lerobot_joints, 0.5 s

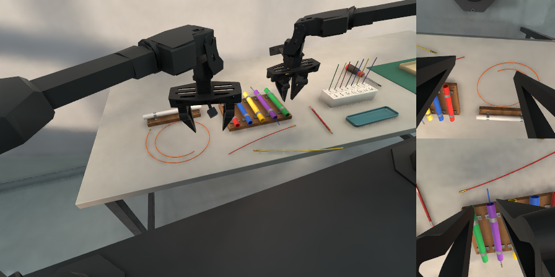R joints 39 16 88 0 77 42, 392 -199 156, -1 -1 -100, 4 100 -1, 26. L joints 59 14 80 -2 83 41, 294 99 211, 6 -2 -100, 31 95 0, 66. Camera -59 187 524, 70 -16 -70, -31 -95 -9
{"right_j1.pos": 39.4, "right_j2.pos": 16.0, "right_j3.pos": 88.0, "right_j4.pos": -0.2, "right_j5.pos": 76.8, "right_j6.pos": 41.6, "right_grip.pos": 39, "left_j1.pos": 58.8, "left_j2.pos": 14.1, "left_j3.pos": 80.1, "left_j4.pos": -2.3, "left_j5.pos": 83.4, "left_j6.pos": 41.0, "left_grip.pos": 100}

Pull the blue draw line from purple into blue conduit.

{"right_j1.pos": 36.6, "right_j2.pos": 24.6, "right_j3.pos": 90.4, "right_j4.pos": 0.2, "right_j5.pos": 65.5, "right_j6.pos": 42.5, "right_grip.pos": 39, "left_j1.pos": 52.9, "left_j2.pos": 6.8, "left_j3.pos": 104.0, "left_j4.pos": -0.6, "left_j5.pos": 53.5, "left_j6.pos": 5.0, "left_grip.pos": 100}
